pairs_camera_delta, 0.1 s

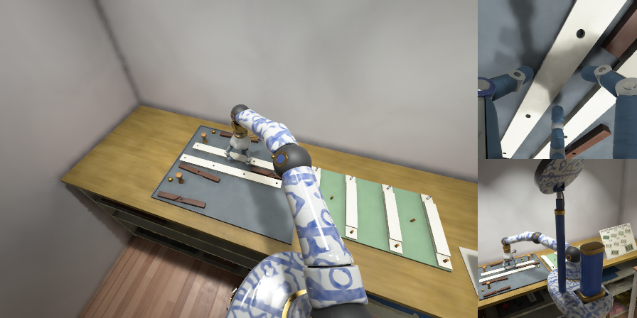R 7 -9 952, 0 63 77, -34 73 -60, 67, tips 0 -42 146, 36 21 147, -36 21 147. Base. Camera 773, 0 -63 -78

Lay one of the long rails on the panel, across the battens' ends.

position x=+0 y=+8 z=+10 rotation rx=+0.1 ry=+0.0 rz=+0.0 grip=-1 thumb thumb_x=+0 thumb_y=-1 thumb_z=+0 index index_x=+0 index_y=+0 index_z=-1 middle middle_x=+0 middle_y=+0 middle_z=+0 | base forward=+0 left=+0 turn_left=+0.0
